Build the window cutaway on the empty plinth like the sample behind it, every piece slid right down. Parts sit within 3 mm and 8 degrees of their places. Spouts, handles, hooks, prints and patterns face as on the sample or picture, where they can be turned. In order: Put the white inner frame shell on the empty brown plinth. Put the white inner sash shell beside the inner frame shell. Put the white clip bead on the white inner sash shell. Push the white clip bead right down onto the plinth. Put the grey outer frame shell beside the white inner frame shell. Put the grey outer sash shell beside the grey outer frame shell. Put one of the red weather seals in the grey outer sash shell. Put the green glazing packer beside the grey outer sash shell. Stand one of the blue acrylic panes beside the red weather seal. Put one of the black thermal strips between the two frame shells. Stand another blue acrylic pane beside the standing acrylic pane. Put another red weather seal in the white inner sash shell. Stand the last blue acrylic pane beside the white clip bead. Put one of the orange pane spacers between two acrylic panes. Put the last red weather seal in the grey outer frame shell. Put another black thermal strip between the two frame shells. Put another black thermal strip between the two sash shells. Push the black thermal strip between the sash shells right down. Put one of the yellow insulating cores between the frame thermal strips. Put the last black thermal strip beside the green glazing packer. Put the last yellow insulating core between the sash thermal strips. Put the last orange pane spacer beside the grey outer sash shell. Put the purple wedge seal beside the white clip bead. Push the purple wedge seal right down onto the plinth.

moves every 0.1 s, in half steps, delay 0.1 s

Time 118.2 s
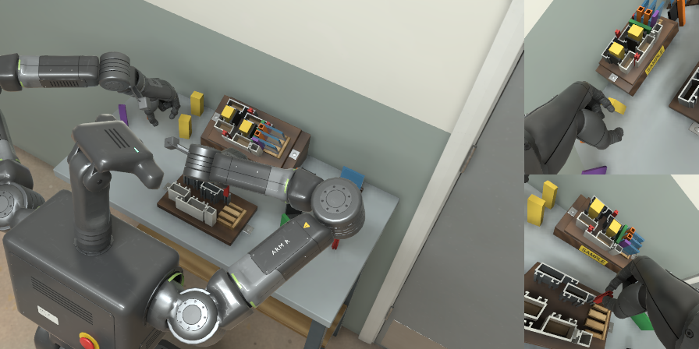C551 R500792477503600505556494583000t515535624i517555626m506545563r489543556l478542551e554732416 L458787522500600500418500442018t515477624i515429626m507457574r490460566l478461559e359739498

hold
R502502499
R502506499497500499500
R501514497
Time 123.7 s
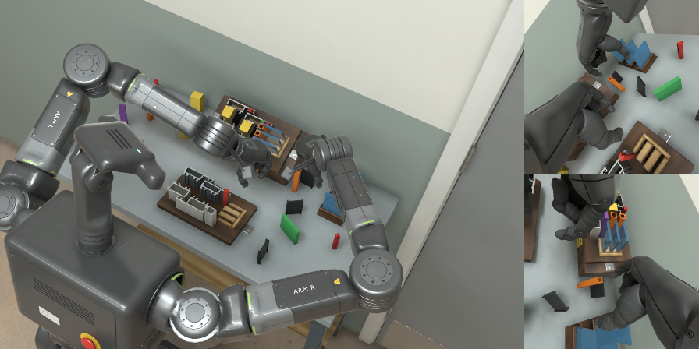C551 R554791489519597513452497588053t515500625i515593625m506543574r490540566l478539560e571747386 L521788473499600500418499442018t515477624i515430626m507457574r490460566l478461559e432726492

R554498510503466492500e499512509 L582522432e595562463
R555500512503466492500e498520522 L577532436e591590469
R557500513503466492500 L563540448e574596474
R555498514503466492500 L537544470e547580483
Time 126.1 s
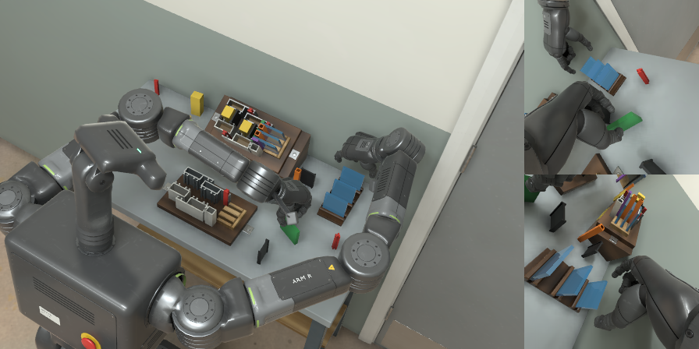C551 R581795496517594529413500550053t515500625i515593625m506543574r490540566l478539560e568755401 L540800458500600500418500442016t515476624i515432626m507457574r490460566l478461559e451748485

L497530499t500489500i500506500e502534504
L497530499t500497500i501506499e503544503
L497520499t500497500e503534501
Lt500500499i500503499e502516499
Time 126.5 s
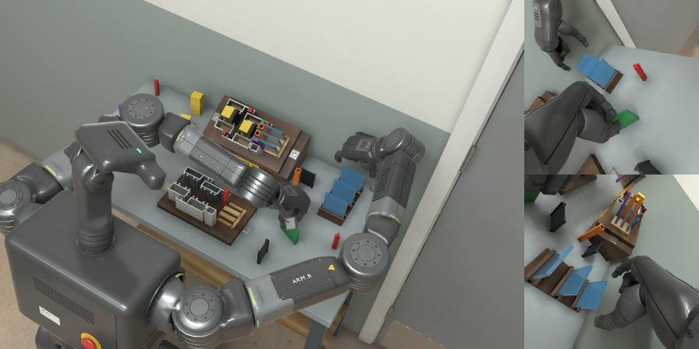C551 R581795496517594529413500550053t515500625i515593625m506543574r490540566l478539560e568755401 L540806457500600500418500442001t515466624i516442625m507457575r490460566l478461559e452754485

Lt501495498i501506498m500500498r500500499l501500499
Lt501491497i502510497m500500497r500500497l501500497
Lt501490497i502510497m500500497
Li501509497m500500497r500500497
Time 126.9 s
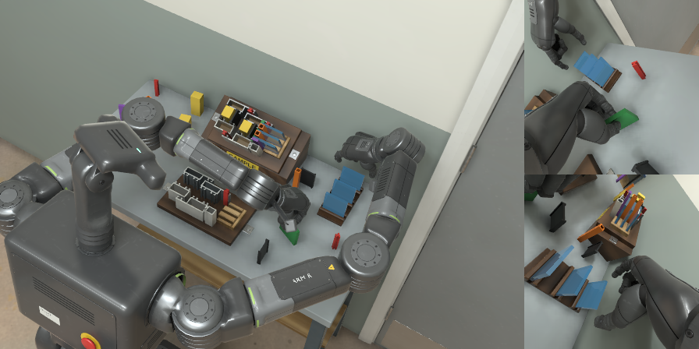C551 R581795496517594529413500550053t515500625i515593625m506543574r490540566l478539560e568755401 L540807457500600500418500442000t515464623i517445625m507456572r490460564l479461557e452755485

Lm500500497r500500497l501500498
Lm500500497l501499498
Lm500500497r500500497l500499498
L496486500500502500500
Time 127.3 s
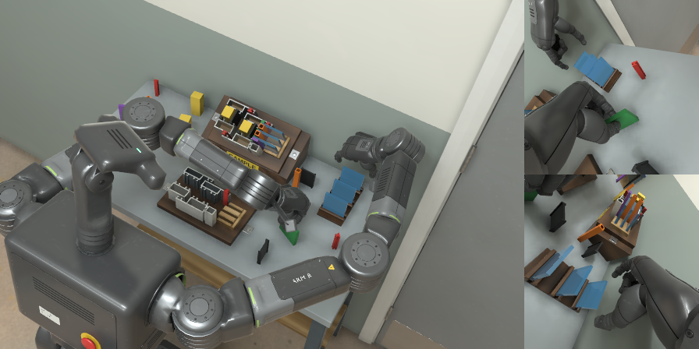C551 R581795496517594529413500550053t515500625i515593625m506543574r490540566l478539560e568755401 L540807457500600500418500442000t515464624i516445625m507456569r490460561l479460555e452755485

L496468500502506499500m500500497r500499497l500500498
L492448501501516497500
L484436504501526497500m500500497l500499498
L473436509499534498500
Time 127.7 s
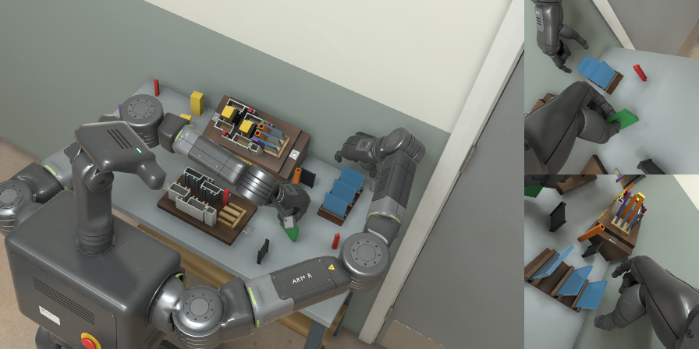C551 R581795495517594529413500550053t515500625i515593625m506543574r490540566l478539560e568755401 L540800458500600500414501448000t515464624i516445625m507456566r490459558l479460553e449751488

L461440511500536500500m500499498r500499499l500499499e453470534
L451448513500536500500e442470539
L444454516501536497500e438476538
L440462518501536497500m500500499r500499499
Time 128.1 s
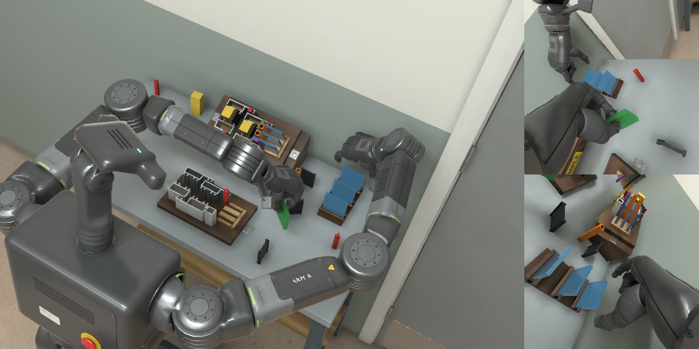C551 R581795496517594529413500550053t515500625i515593625m506543574r490540566l478539560e568755401 L532789460501600501405501470000t515464624i516445625m507455564r490459557l478459552e438746495

L437470519499536498500
L434478518500536500500
L435482520499536498500
L433484521499538498500
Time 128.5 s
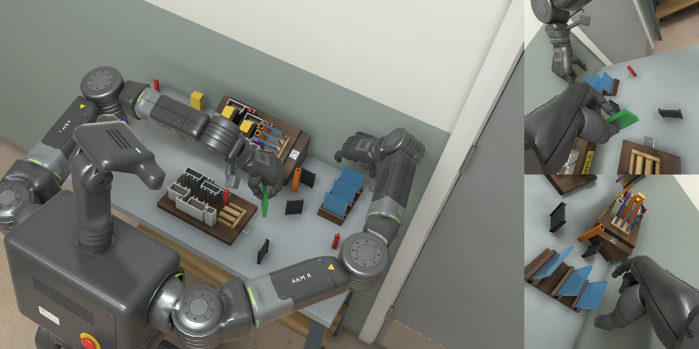C551 R581795496517594529413500550053t515500625i515593625m506543574r490540566l478539560e567755401 L520784464503600501400503494000t515464624i516445625m507455563r490458556l478458551e425747502

L431488522499538498500
L428492521500538500500
L430498520500536500500
L432504519499536498500e435526516
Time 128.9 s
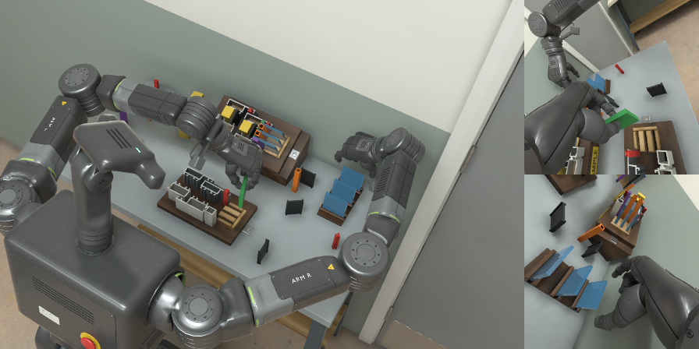C551 R581795496517594529413500550053t515500625i515593625m506543574r490540566l478539560e568755401 L507782468504600500402504519000t515464623i516445625m507455563r490458556l478458551e411753507

L433510521499536498500
L442520517500532500500
L460530512500526500500
L478530505500516500500
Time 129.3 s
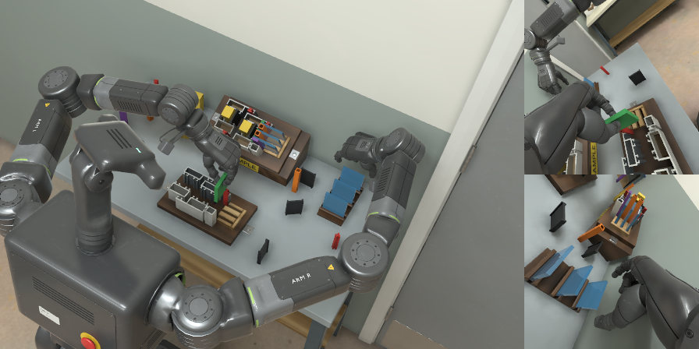C551 R581795496517594529413500550053t515500625i515593625m506543574r490540566l478539560e568755401 L496785472505600499409505541000t515464624i516445625m507455563r490458556l478458551e400759509

hold
L497504499
hold
hold
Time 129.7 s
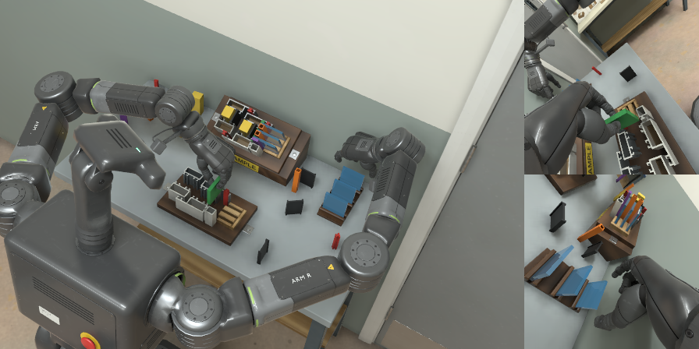C551 R581795496517594529413500550053t515500625i515593625m506543574r490540566l478539560e568755401 L494789472505600498411505545000t515464624i516445625m507455563r490458556l478458551e400761509

L498500501
L498502501500502500500
L497504499
L497506499
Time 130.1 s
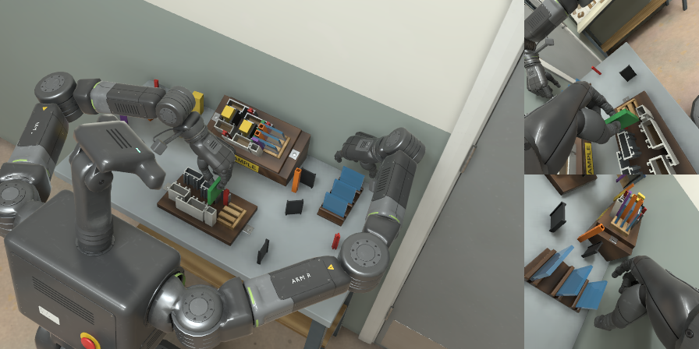C551 R581795496517594529413500550053t515500625i515593625m506543574r490540566l478539560e568755401 L494790472505600498411505546000t515464624i516445625m507455563r490458556l478458551e400761509

L497512499
L497516499
L497516497
L497512499
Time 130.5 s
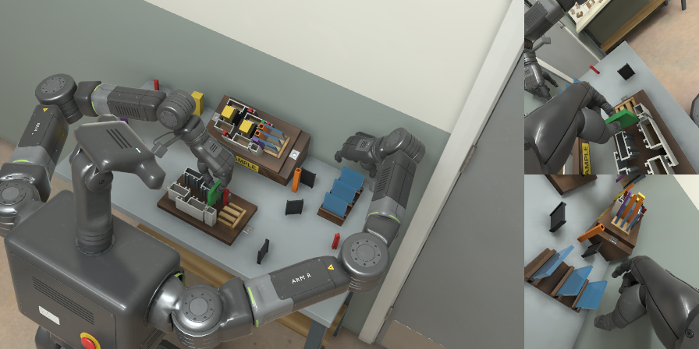C551 R581795496517594529413500550053t515500625i515593625m506543574r490540566l478539560e568755401 L494793472505600498411505546000t515464623i516445625m507455563r490458556l478458551e399763509

L496506500
hold
hold
hold
L497510499
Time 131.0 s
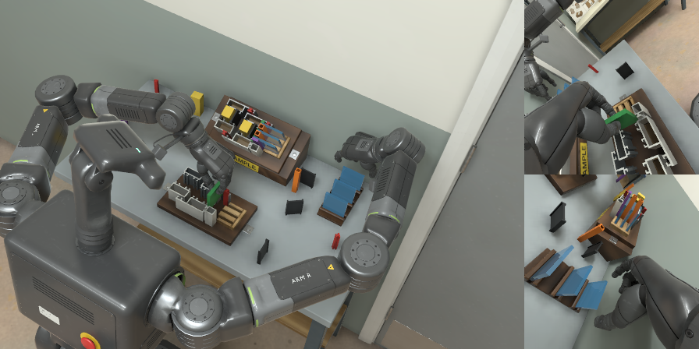C551 R581795496517594529413500550053t515500625i515593625m506543574r490540566l478539560e568755401 L494794472505600498411505546000t515464624i516445625m507455563r490458556l478458551e399763509

L497522499
L497530499
L497528499
L497528499
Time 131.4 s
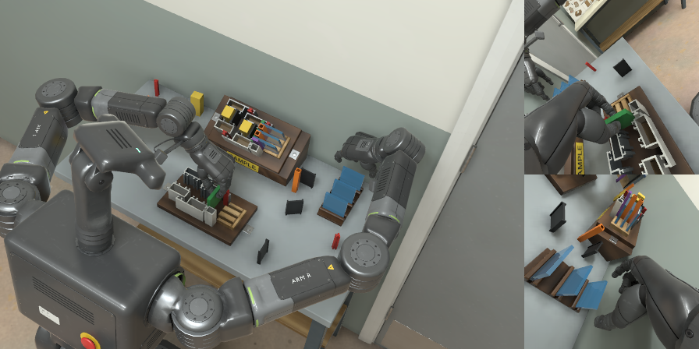C551 R581795496517594529413500550053t515500625i515593625m506543574r490540566l478539560e568755401 L494799472505600498411505546000t515464623i516445625m507455563r490458556l478458551e399766509

L497528499
L497518499
hold
hold
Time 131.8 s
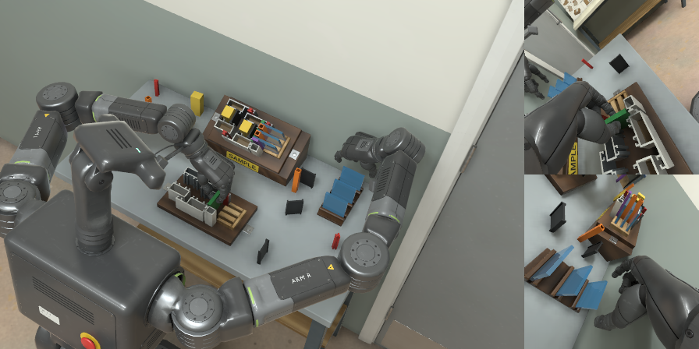C551 R581795496517594529413500550053t515500625i515593625m506543574r490540566l478539560e568755401 L494803472505600498411505546000t515464623i516445625m507455563r490458556l478458551e398769509

R497508499t501502500i500497500 Lt500493498i501507497r500499500
R497520499t501504500i500494500 Lt500498499i500502499
R497528499t500504500 L496498500t500501500i500499500r500501500
R497526499t500504500i500494500 Lt500501500i500499500r500501500e498494501
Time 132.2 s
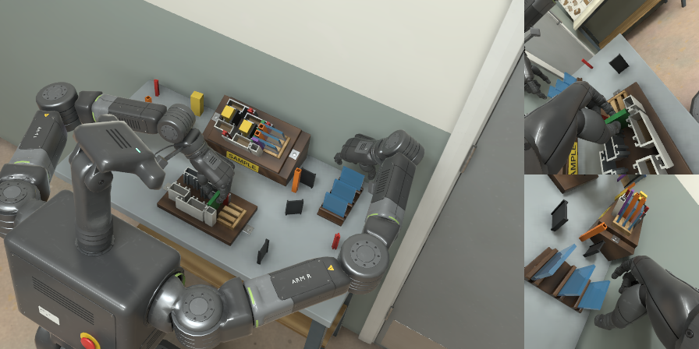C551 R581798496517594529413500550048t515503625i515588625m506543574r490540566l478539560e568757401 L494803472505600498411505546000t515465623i516444625m507455563r490457556l478458551e398769509

R496516500t500504500i500494500 L498490501t501502500i500498500
Rt500504500i500495500 L497484499
Rt500504500i500495500 L497472499t500502500
Rt500504500i500495500 L497466499i499497500m500500502r500501502l500501501
